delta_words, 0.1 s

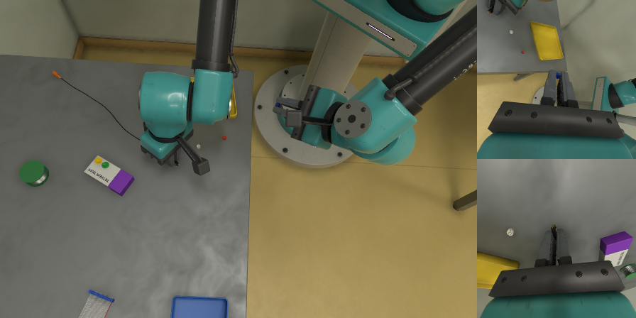R -111 719 320, -8 99 -11, -59 -13 -79, 7. L 116 585 362, -67 50 55, 30 -50 81, 7. Camera 1533, 5 91 40, 100 -5 0

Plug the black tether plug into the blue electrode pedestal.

R left 1 up 11 away 4 tipright 1 close 7 L left 15 down 3 away 4 tipaway 1 ccw 1 tipright 1 close 7
